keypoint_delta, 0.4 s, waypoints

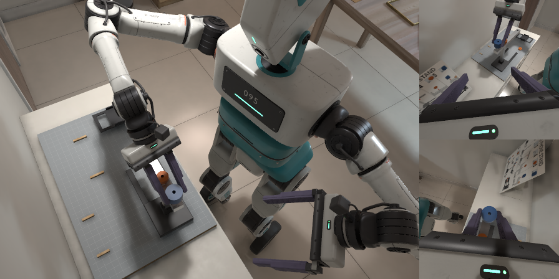R -44 800 350, 37 80 -46, -78 0 -63, 43. L 163 716 233, -71 67 20, 23 -5 97, 128. Base. Camera 1095, 5 84 54, 100 -6 0

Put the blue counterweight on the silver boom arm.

R500524500516499514484499487 L500500500 B500500500
